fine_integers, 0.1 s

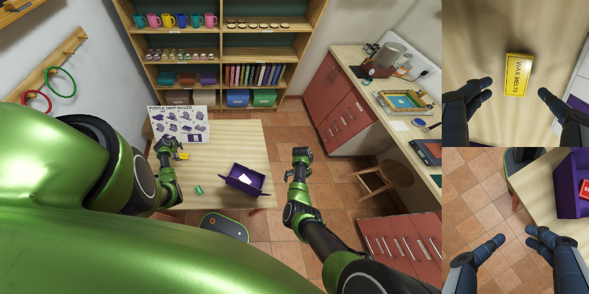R 516 -272 914, -25 11 -96, 10 99 8, 32, tips 0 -25 145, 12 24 147, -12 24 147. L 445 489 857, 6 -16 -98, 95 32 0, 75, tips 0 46 145, 12 -46 147, -12 -47 147. Base. Camera 96 26 1812, 46 19 -86, 38 -93 0
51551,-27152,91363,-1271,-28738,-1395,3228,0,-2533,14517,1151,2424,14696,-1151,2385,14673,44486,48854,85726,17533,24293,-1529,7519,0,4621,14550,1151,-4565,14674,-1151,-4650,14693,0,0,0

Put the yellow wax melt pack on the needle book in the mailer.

51568,-27120,91362,-1261,-28752,-1406,3191,0,-2539,14513,1151,2415,14702,-1151,2383,14679,44518,48732,82762,17920,24043,-1576,5531,0,3445,14551,1152,-3389,14674,-1151,-3522,14693,-2,16,0
